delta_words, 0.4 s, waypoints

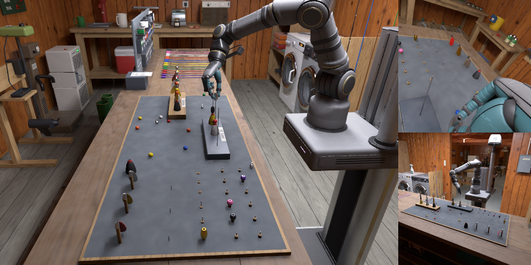R 57 345 942, 24 95 -22, -78 5 -62, 4, tips 13 27 105, 13 52 106, 5 37 59. Base. Camera 535, 0 46 89, 100 0 0

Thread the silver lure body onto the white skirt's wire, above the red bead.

R down 48 close 4t500503499i500497500m500500500 B500500500
